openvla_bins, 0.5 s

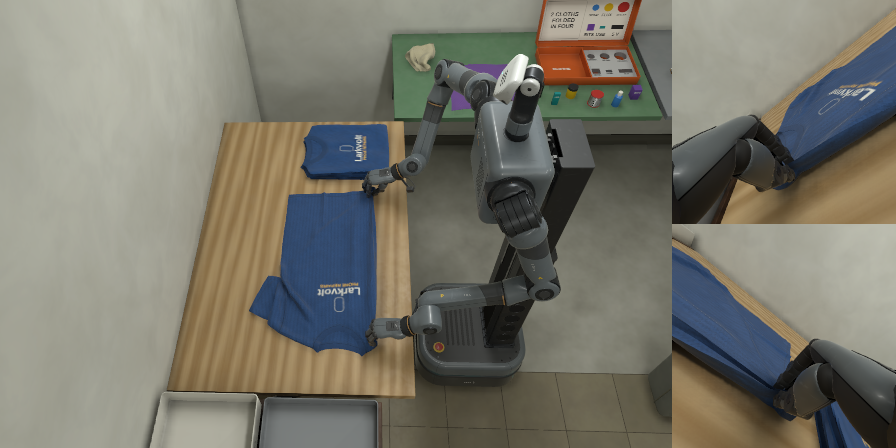R 133 -119 2193, -30 55 78, -95 -19 -24, 0, tips 16 36 124, 24 51 125, 6 51 125, -13 48 121. L 126 367 1846, -31 55 78, 95 19 24, 0, tips 16 -38 125, 24 -54 125, 6 -52 127, -13 -48 121. Base. Camera 1758, -5 -58 -81

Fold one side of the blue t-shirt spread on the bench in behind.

133 129 129 128 128 128 0 128 128 128 128 128 128 128 128 128 128 128 128 132 128 130 128 128 128 0 128 128 128 128 128 128 128 128 128 128 128 128 128 128 128
